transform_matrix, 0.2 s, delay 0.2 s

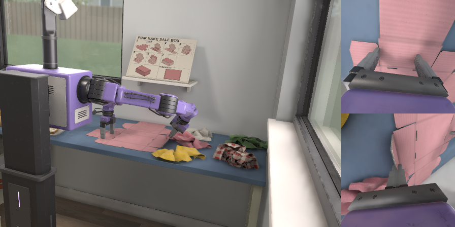R 529 -432 69, 22 51 -83, -5 85 52, 2. L 486 -33 15, 0 0 -100, 100 -1 0, 94. Base. Camera -1036 -935 629, 92 30 -25, 33 -94 7
right matrix: -0.974 -0.048 0.221 0.529 0.074 0.855 0.513 -0.432 -0.214 0.516 -0.829 0.069; gripper: 0.002
left matrix: 0.010 1.000 0.001 0.486 1.000 -0.010 -0.004 -0.033 -0.004 0.001 -1.000 0.015; gripper: 0.094
base: 0.000 0.000 0.000

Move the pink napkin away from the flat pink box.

right matrix: -0.970 -0.061 0.236 0.530 -0.015 0.981 0.192 -0.404 -0.243 0.183 -0.953 0.074; gripper: 0.000
left matrix: -0.002 1.000 -0.001 0.486 1.000 0.002 -0.010 -0.035 -0.010 -0.001 -1.000 -0.001
